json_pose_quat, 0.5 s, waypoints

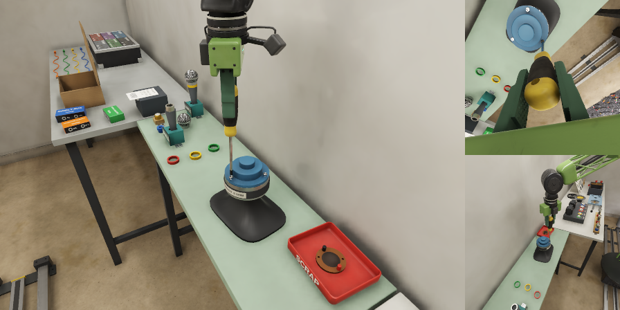R 958 -82 286, 0 0 -100, -95 -31 0, 33. Base. Camera 504 -286 530, 75 33 -57, 39 -92 -2
{"arm": {"position": [0.958, -0.082, 0.286], "rotation": [0.002, 0.810, -0.586, 0.000], "gripper": 0.033}, "base": [0.000, 0.000, 0.000]}

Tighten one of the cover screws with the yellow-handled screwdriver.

{"arm": {"position": [0.958, -0.082, 0.276], "rotation": [0.000, 0.660, -0.751, -0.003], "gripper": 0.000}}
